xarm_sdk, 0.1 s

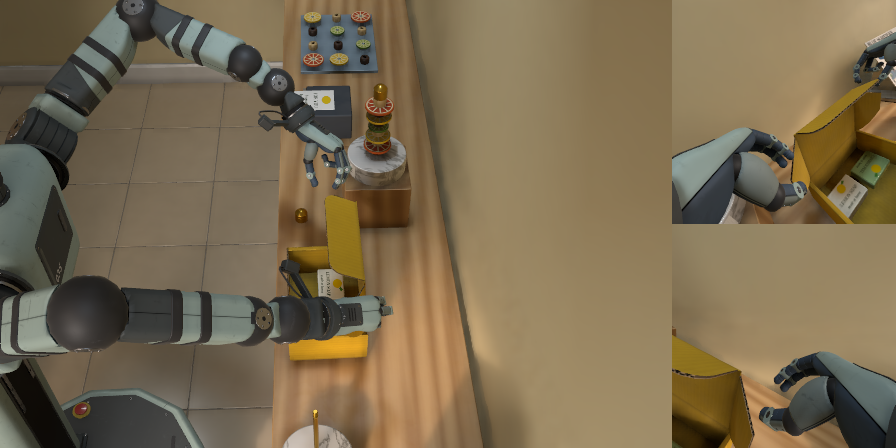R 635 -118 214, 17 52 -83, 98 -4 18, 30, tips 13 17 105, 20 60 105, 6 59 105, -8 34 55. L 586 182 221, -3 -49 -87, -97 23 -10, 28, tips 12 -19 104, 20 -60 105, 5 -60 105, -8 -34 56. Base. Camera 542 -844 1219, 4 68 -74, 100 -6 0
right.set_servo_cartesian([635.3, -118.5, 214.0, 167.9, -31.5, 93.8])
right.set_gripper_position(319)
right.move_thumb(12.7, 16.7, 104.6)
right.move_index(20.1, 59.5, 105.5)
right.move_middle(5.6, 59.5, 105.2)
right.move_ring(-8.3, 33.7, 55.3)
left.set_servo_cartesian([586.0, 181.5, 220.9, -173.5, -29.0, -106.4])
left.set_gripper_position(299)
left.move_thumb(12.2, -19.0, 104.0)
left.move_index(20.3, -59.9, 105.4)
left.move_middle(5.4, -59.9, 104.9)
left.move_ring(-8.4, -33.9, 55.7)
base.move(0.0, 0.0, 0.0)

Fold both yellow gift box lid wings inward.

right.set_servo_cartesian([652.1, -118.1, 202.9, 168.0, -24.2, 108.8])
right.set_gripper_position(414)
right.move_thumb(12.7, 10.7, 104.6)
right.move_index(20.1, 65.5, 105.5)
right.move_middle(5.6, 65.5, 105.2)
right.move_ring(-8.3, 33.8, 54.7)
left.set_servo_cartesian([618.6, 182.3, 225.3, -172.0, -26.5, -110.6])
left.set_gripper_position(358)
left.move_thumb(12.2, -16.0, 104.0)
left.move_index(20.3, -62.4, 105.4)
left.move_middle(5.4, -62.9, 104.9)
left.move_ring(-8.4, -33.9, 55.8)
base.move(0.2, 0.1, 0.0)
